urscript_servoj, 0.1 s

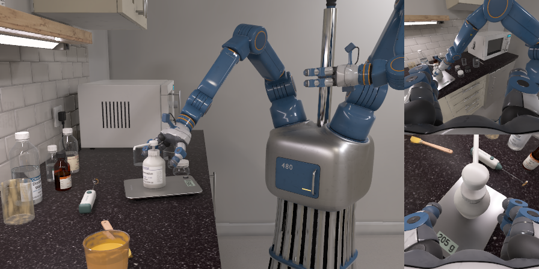R joints -24 56 -37 91 141 10 -44, 688 -169 103, 73 0 -69, 1 -100 0, 94, tips 0 -59 117, 15 57 118, -15 57 118. L joints 30 6 2 128 62 84 -50, 352 149 341, 19 -98 -7, -98 -19 1, 115, tips 0 72 116, 15 -71 117, -15 -71 117. Torso joints 257. Camera 1379 661 379, -71 -68 -19, -69 72 0
servoj([-0.4198, 0.9838, -0.6476, 1.5905, 2.4677, 0.1776, -0.7669]) # right
rq_move(47) # right
set_thumb([0.000, -0.059, 0.117]) # right
set_index([0.015, 0.057, 0.118]) # right
set_middle([-0.015, 0.057, 0.118]) # right
servoj([0.5161, 0.1130, 0.0271, 2.2397, 1.0869, 1.4636, -0.8756]) # left
rq_move(0) # left
set_thumb([0.000, 0.072, 0.116]) # left
set_index([0.015, -0.071, 0.117]) # left
set_middle([-0.015, -0.071, 0.117]) # left
set_torso([0.257])

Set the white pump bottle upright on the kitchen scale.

servoj([-0.5075, 0.8920, -0.7097, 1.7216, 2.4700, 0.1944, -0.7734]) # right
rq_move(11) # right
set_thumb([0.000, -0.067, 0.116]) # right
set_index([0.015, 0.065, 0.118]) # right
set_middle([-0.015, 0.066, 0.117]) # right
